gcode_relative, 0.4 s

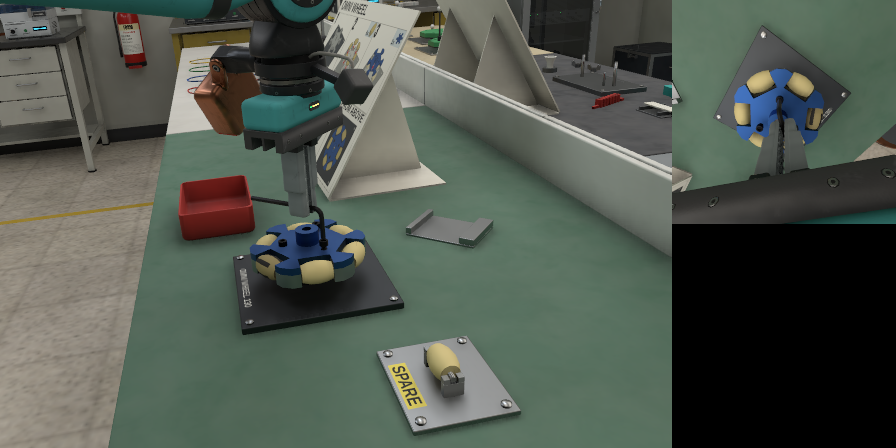R 714 34 954, 0 0 -100, -88 -47 0, 4. Camera 441 -515 1194, 45 80 -40, 85 -52 -6

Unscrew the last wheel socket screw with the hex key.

G91 G1 X14.9 Y2.8 Z8.2 A-0.1 B0.2 C-45.4 S0.0
